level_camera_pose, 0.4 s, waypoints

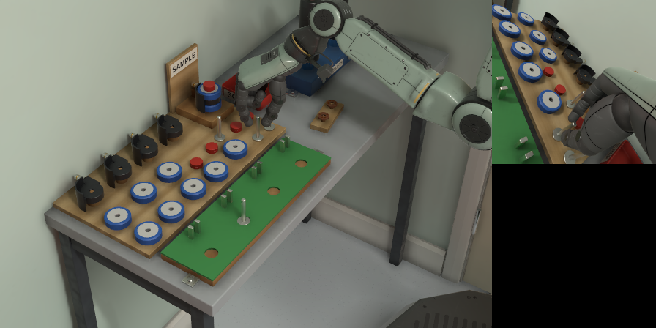R 22 1009 1343, -6 100 0, -100 -6 -1, 5, tips 19 39 149, 21 74 151, 8 53 89, -13 48 80. Base. Camera 1071, 0 64 77, 100 0 0
R506752586494600500400494499005t500500500i500500500m500500500r500500500 B500500500

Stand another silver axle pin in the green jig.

R506752586494600500400494499000t500508500i501490500m500500499
